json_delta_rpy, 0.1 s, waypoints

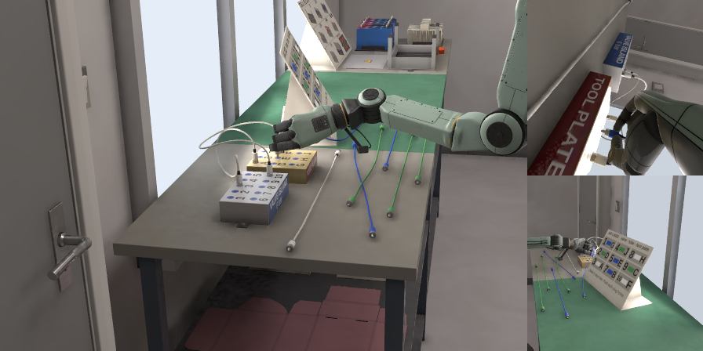R 688 -132 71, 86 -32 -40, 39 92 9, 0, tips 19 43 128, 24 69 131, 8 54 76, -14 52 67. Base. Camera 274 1637 673, 23 -91 -35, -97 -23 -4

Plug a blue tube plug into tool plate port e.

{"arm": {"position": {"x": 0.0, "y": -0.1, "z": -5.6}, "rotation": {"roll": -0.1, "pitch": 0.1, "yaw": 0.0}, "thumb": {"thumb_x": 1.4, "thumb_y": 6.9, "thumb_z": -2.9}, "index": {"index_x": 1.8, "index_y": -8.5, "index_z": -5.5}, "middle": {"middle_x": 0.0, "middle_y": 0.0, "middle_z": -0.6}, "ring": {"ring_x": 0.0, "ring_y": 0.0, "ring_z": 0.1}}, "base": {"forward": 0.1, "left": 0.0, "turn_left": -0.1}}
